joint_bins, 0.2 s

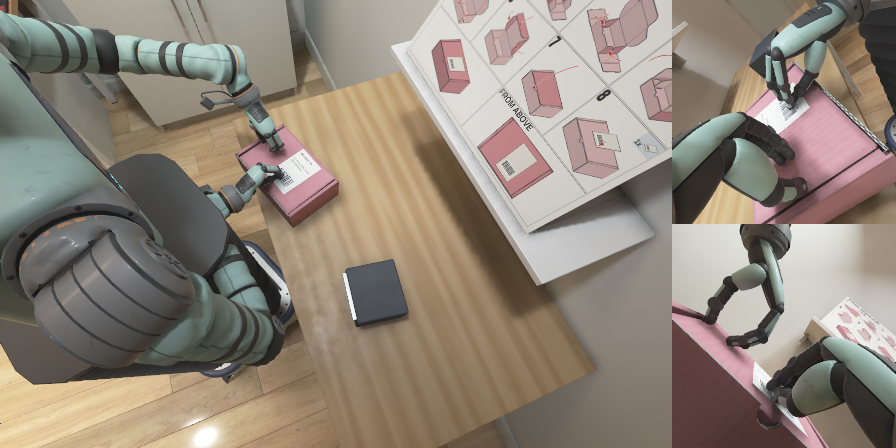R joints 10 18 -74 107 77 99 -123, 336 -27 819, 71 -6 -70, 70 -5 71, 0, tips 12 38 102, 19 42 105, 3 41 105. L joints 36 38 -48 107 87 -75 -10, 379 57 821, 1 0 -100, -6 100 0, 23, tips 12 -21 104, 18 -54 104, 3 -58 104. Torso joints 273. Base. Camera 147 -422 1506, 27 27 -92, 72 -70 1

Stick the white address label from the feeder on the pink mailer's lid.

134 120 131 119 134 126 128 1 129 136 125 127 122 126 128 125 127 128 128 128 128 128 128 128 25 128 129 128 128 127 128 128 128 128 128 128 128 128
